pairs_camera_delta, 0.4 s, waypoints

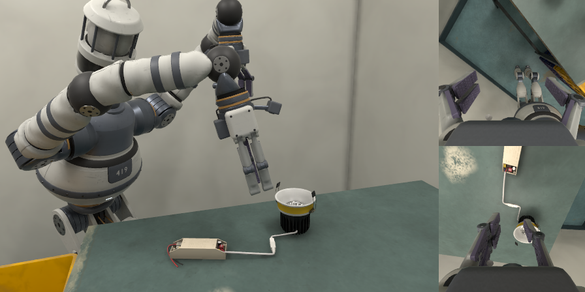R 73 66 672, 29 94 18, -10 -16 98, 46. L 39 -126 944, 6 95 31, -57 29 -77, 120. Camera 1220, -6 -95 -31

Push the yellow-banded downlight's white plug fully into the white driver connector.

done
